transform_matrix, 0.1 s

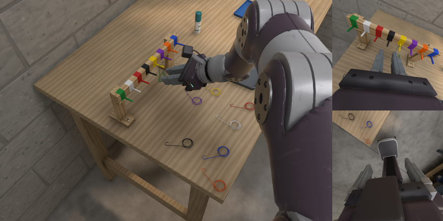R 286 -26 339, 0 0 -100, 0 -100 0, 94. L 631 182 148, 55 63 -55, 78 -62 8, 24. Base. Camera 79 321 758, 57 -13 -81, -25 -97 -2
right matrix: 1.000 0.000 0.000 0.286 0.000 -1.000 -0.001 -0.026 0.000 0.001 -1.000 0.339; gripper: 0.094
left matrix: 0.289 0.783 0.552 0.631 0.471 -0.618 0.630 0.182 0.833 0.078 -0.547 0.148; gripper: 0.024
base: 0.000 0.000 0.000

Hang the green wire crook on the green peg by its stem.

right matrix: 1.000 0.000 -0.002 0.286 0.000 -1.000 -0.002 -0.025 -0.002 0.002 -1.000 0.339
left matrix: 0.365 0.683 0.633 0.654 0.357 -0.730 0.582 0.174 0.860 0.014 -0.511 0.134
